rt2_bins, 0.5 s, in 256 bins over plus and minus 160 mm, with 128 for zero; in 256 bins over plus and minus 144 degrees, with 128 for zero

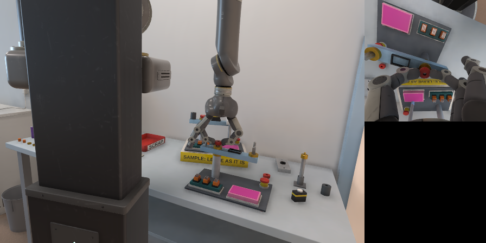R 295 -241 137, 0 2 -100, -3 100 2, 19, tips 0 -23 157, 30 95 176, 0 19 159, -30 103 174. Base. Camera -499 -290 385, 95 22 -21, 23 -97 4

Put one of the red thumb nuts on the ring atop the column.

0 129 128 127 128 128 82 248 128 125 130 128 128 128 128 134 132 128 128 128 128 128 128
